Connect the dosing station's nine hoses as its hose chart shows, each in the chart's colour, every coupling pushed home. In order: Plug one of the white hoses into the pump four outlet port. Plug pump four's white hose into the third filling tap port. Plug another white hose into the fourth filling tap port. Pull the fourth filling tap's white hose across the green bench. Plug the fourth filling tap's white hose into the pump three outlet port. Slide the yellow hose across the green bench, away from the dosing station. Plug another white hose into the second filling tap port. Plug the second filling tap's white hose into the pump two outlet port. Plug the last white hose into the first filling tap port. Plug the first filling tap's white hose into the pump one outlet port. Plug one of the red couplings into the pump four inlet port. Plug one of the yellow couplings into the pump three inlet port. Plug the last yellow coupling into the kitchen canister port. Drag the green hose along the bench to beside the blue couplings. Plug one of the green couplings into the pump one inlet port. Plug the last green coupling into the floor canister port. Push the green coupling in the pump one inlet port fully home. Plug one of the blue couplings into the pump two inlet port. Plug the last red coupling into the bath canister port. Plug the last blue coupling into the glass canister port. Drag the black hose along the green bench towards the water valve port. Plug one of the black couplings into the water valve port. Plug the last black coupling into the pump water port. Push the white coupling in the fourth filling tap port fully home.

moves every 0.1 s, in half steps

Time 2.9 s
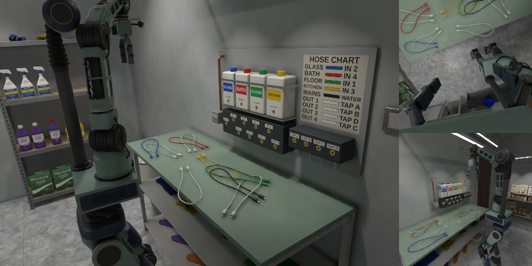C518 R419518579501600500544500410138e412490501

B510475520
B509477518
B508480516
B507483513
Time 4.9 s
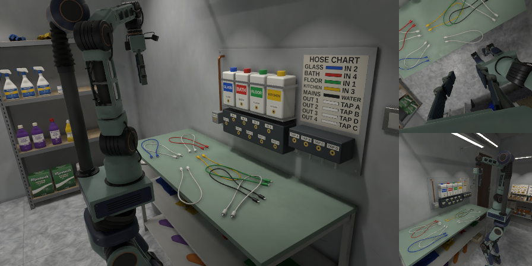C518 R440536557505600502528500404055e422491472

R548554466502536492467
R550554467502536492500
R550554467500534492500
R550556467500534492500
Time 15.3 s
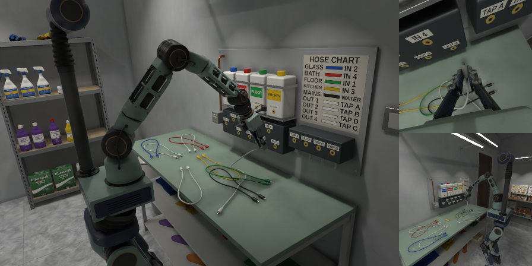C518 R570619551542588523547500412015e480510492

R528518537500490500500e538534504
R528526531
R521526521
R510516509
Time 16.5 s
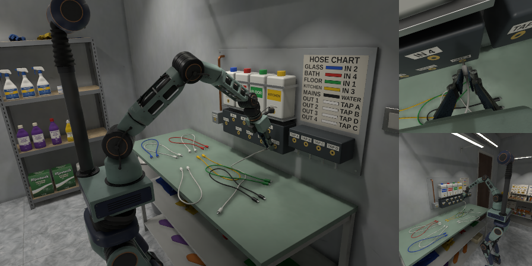C518 R580625561541588525552499414015e491520497

R514498509
R518500509
R523500511
R523498511
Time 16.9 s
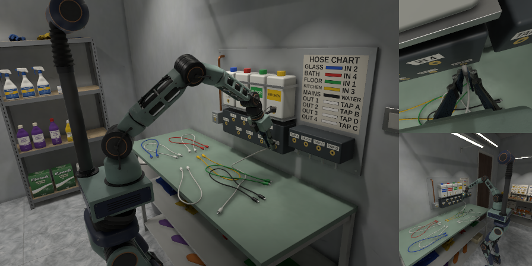C518 R582625563540588524552500415015e493523497

R523500511
R523500511504500492500
R516500507505500490500
R516500509507500490500
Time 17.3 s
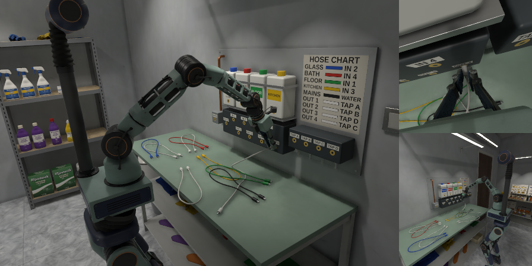C518 R583625563542587525552499415015e493523498

R518500509505502490500
R518498509504502494500
R516498507500500500500
R506496502500500502500
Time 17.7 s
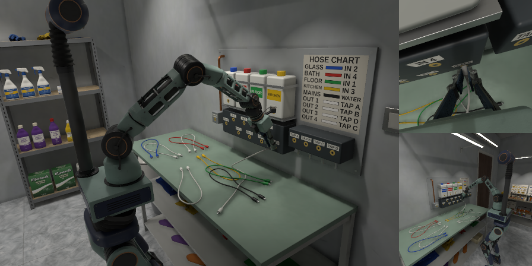C518 R583625563543587525552499414015e493523498

R496498496500500500500
R494498494
R494496494498500500500
hold
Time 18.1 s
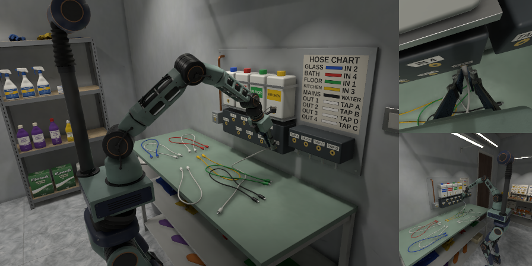C518 R583625563543587525552499415015e492522498

hold
R494498494500500500510
R494498494500500502508
hold
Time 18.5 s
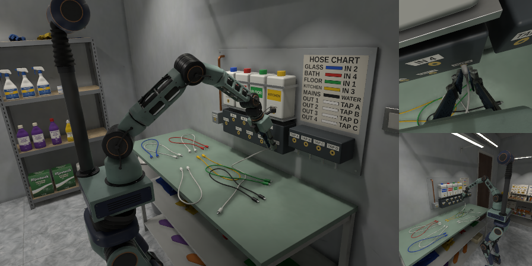C518 R583625563542587525552499415022e492522497

hold
R498498500
R483480489
R469462476500502500500
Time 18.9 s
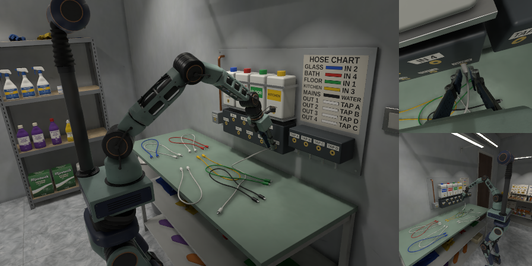C518 R581623562542587525552500415023e491520496

R465466472502510500500
R471482475500520500500
R473494475498528502500
R471496471498534502500
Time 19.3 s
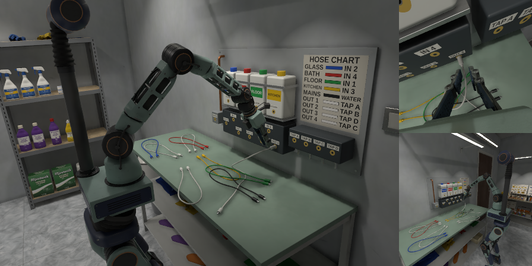C518 R575618557545587521543500410023e482512498

R470500467500536500500
R470504469500536500500e463480530
R470508469498538500500e468486532
R470510467498538500500e470488534
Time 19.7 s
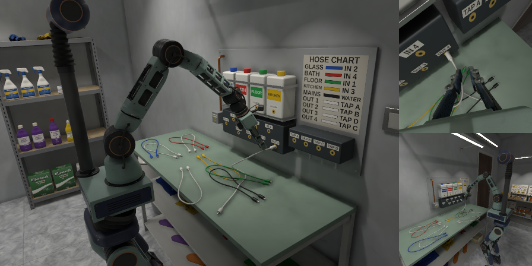C518 R568618550548587509517501401023e473507504

R470512469500538500500
R470512469500538500500
R470514469498536502500
R471514471498536502500
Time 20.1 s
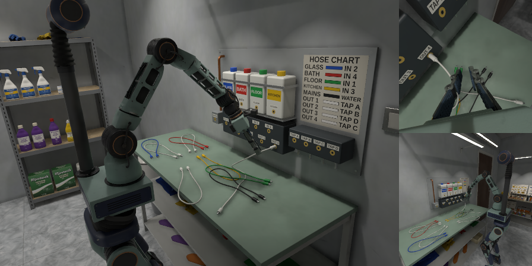C518 R561621542549587493485501401023e468505511

R470516469498538500500
R469516472498538500500
R469516472498538500500
R471518471500536500500
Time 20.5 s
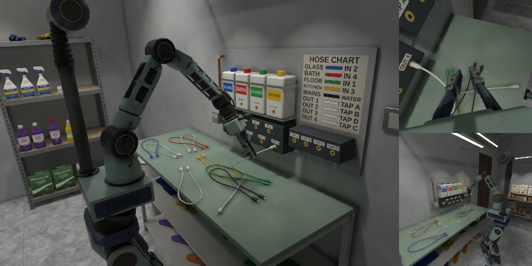C518 R554624536545587479458500409023e465506517

R471518471500536500500
R469518472498538502500
R469518474498538502500
R471518471500536500500
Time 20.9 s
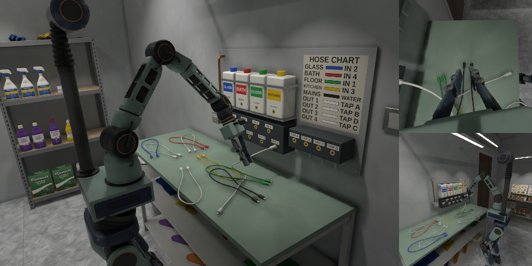C518 R548628530537587468434500425023e465508521

R471518471500536500500
R469518474500538500500
R471518473498536500500
R469518474498536500500
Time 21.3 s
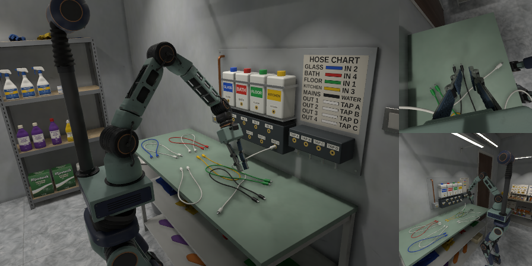C518 R541632524527587459416501446023e466510524

R469518474500538502500
R469518474500538502500
R471520473500536500500
R471520475500536500500e516512501
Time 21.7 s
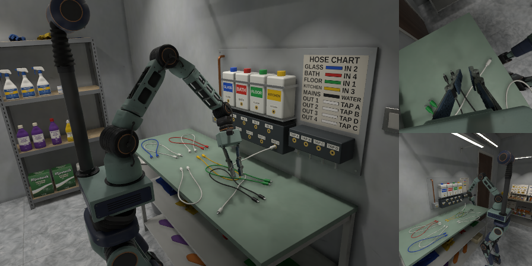C518 R534636518515587453404501471023e468512526

R469520474498536500500e518512499
R471520473498538502500e518512501
R471520475500538502500
R471522477500536500500
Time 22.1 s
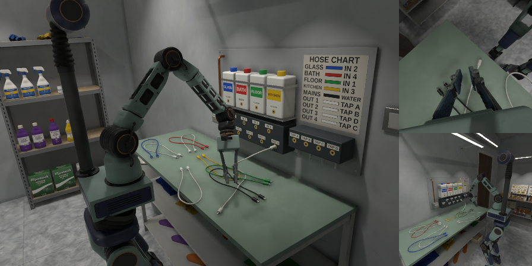C518 R527640512500587450400500500023e472515526

R469522476500536500500
R471522475500536500500
R473524477500536500500
R473528479500536502500
